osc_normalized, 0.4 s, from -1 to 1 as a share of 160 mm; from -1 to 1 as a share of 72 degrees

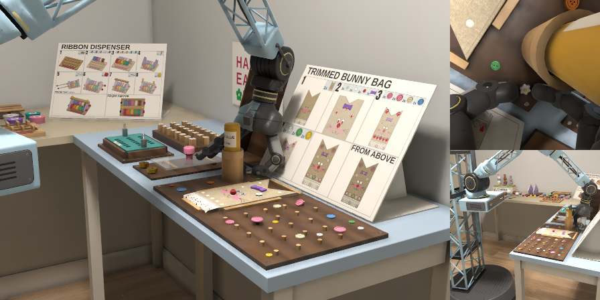R 756 -6 6, -21 6 -98, -38 92 14, 16, tips 0 -21 157, 30 125 157, 0 19 160, -30 124 157. Base. Camera -202 -1001 426, 64 72 -26, 75 -66 0

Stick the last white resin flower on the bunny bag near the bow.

[0.000, 0.000, 0.000, 0.000, 0.000, 0.000, 0.93, 0.000, 0.033, 0.001, 0.000, 0.000, 0.000, 0.000, -0.041, 0.004, 0.000, 0.000, 0.000, 0.000, 0.000, 0.000]
